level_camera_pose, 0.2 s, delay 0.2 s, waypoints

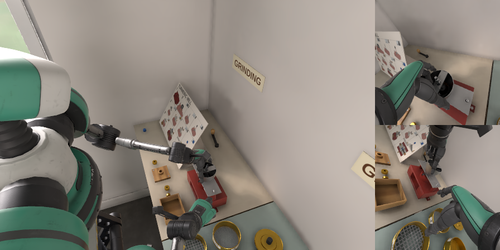R 31 767 403, 9 98 15, 50 -17 85, 96, tips 15 -12 123, 23 106 124, 6 106 126, -10 40 66, -21 39 59. L 66 755 609, 31 94 -14, -39 -1 -92, 67, tips 15 9 124, 15 -102 124, 6 -44 74, -10 -40 66, -21 -39 59. Base. Camera 906, -1 64 77, 100 2 0
R508692351509598515550483585096t500500500i500500500m500500500r500500500l500500500 L516689402531594486461499408067t500500500i500500500m500500500r500500500l500500500 B500500500

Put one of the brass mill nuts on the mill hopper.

R503693357510598515549482585077t500516501i500488501m500488500 L516678403531594487462500408065t500497500i500505501r500500499l499500500
